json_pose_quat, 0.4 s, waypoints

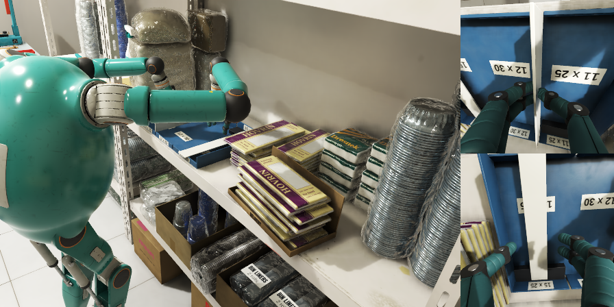R 487 -283 948, 3 1 -100, 35 94 2, 66, tips 0 -42 145, 12 41 147, -12 41 147. L 518 -52 907, 18 -27 -95, 39 90 -18, 0, tips 0 7 144, 12 -7 146, -12 -7 146. Base. Camera -595 -968 1564, 75 43 -50, 52 -85 5
{"right": {"position": [0.487, -0.283, 0.948], "rotation": [0.013, 0.176, 0.984, 0.006], "gripper": 0.066, "thumb": [0.000, -0.042, 0.145], "index": [0.012, 0.041, 0.147], "middle": [-0.012, 0.041, 0.147]}, "left": {"position": [0.518, -0.052, 0.907], "rotation": [0.116, 0.188, 0.968, -0.118], "gripper": 0.000, "thumb": [0.000, 0.007, 0.144], "index": [0.012, -0.007, 0.146], "middle": [-0.012, -0.007, 0.146]}, "base": [0.000, 0.000, 0.000]}

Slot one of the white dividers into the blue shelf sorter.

{"right": {"thumb": [0.000, -0.041, 0.146], "index": [0.012, 0.042, 0.147]}, "left": {"position": [0.518, -0.052, 0.897], "rotation": [0.117, 0.188, 0.968, -0.119], "thumb": [0.000, -0.017, 0.130], "index": [0.012, 0.017, 0.133], "middle": [-0.012, 0.018, 0.131]}}
